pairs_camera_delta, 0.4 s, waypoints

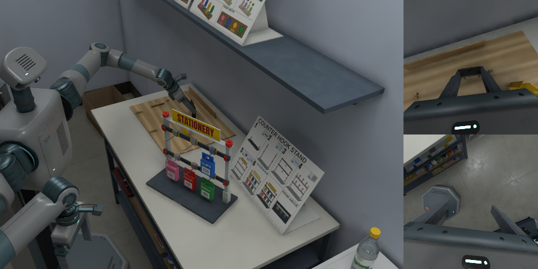R -359 356 1170, 0 80 60, -12 59 -80, 128. L -52 -143 2162, 54 55 63, 32 56 -77, 55. Base. Camera 1999, 0 -80 -60

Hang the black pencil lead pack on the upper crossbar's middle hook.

R: rotation rx=+0.0 ry=+0.0 rz=-0.1 | L: position x=-5 y=-40 z=-42 grip=-2 | base forward=+0 left=+0 turn_left=+0.0
